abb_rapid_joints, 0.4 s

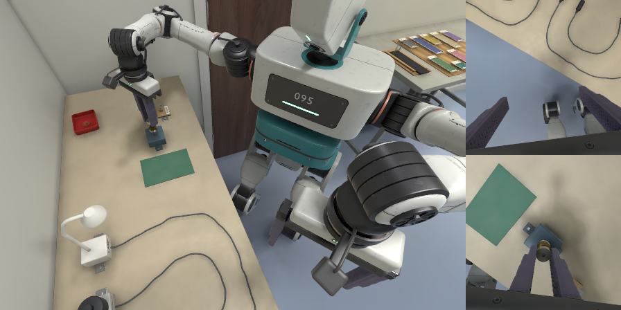R joints 72 98 -54 124 -78 103 -147, 294 -433 98, 0 -1 -100, -10 -100 1, 24. L joints 121 29 -98 80 -64 102 -128, 485 151 215, 0 0 -100, 0 -100 0, 128. Torso joints 258. Base. Camera 658 76 654, -54 -29 -79, -51 86 4
T_ROB_R: MoveAbsJ [71.5,98.4,-53.7,124.0,-77.9,103.3,-146.5], vmax, fine, tool0;
T_ROB_R: g_MoveTo 23.7;
T_ROB_L: MoveAbsJ [121.1,28.6,-98.0,80.3,-64.2,101.5,-127.5], vmax, fine, tool0;
T_ROB_L: g_MoveTo 128.0;
Set_torso [258.1];
Set_base [0.0,0.0,0.0];

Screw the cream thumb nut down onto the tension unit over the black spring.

T_ROB_R: MoveAbsJ [71.1,98.6,-53.4,123.6,-77.5,102.9,-139.9], vmax, fine, tool0;
T_ROB_R: g_MoveTo 0.1;
